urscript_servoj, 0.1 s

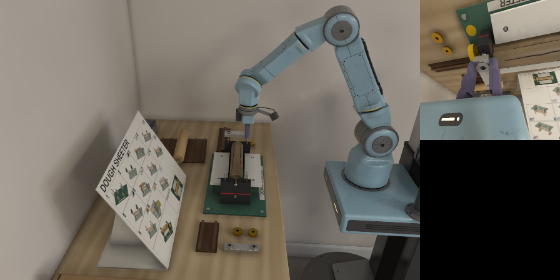R joints -4 21 -10 114 -10 53 -23, 494 -34 141, 0 -1 -100, 0 100 -1, 23. Torso joints 517. Base. Camera 521 1126 783, 8 -86 -50, -100 -9 -1
servoj([-0.0649, 0.3659, -0.1734, 1.9943, -0.1671, 0.9231, -0.3943])
rq_move(174)
set_torso([0.517])
set_base([0.000, 0.000, 0.0000])

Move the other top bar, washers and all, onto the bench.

servoj([-0.0410, 0.3221, -0.1821, 1.9533, -0.2082, 1.0243, -0.4484])
rq_move(208)
